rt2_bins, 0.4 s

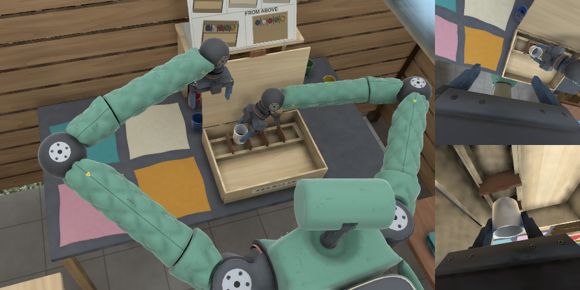R 657 -54 116, 3 50 -87, -100 6 0, 57. L 634 100 405, 0 0 -100, 0 -100 0, 110. Base. Camera -169 453 1450, 50 -25 -83, -35 -93 7

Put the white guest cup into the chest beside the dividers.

0 128 129 114 128 128 128 131 128 128 128 128 128 128 0 128 128 128
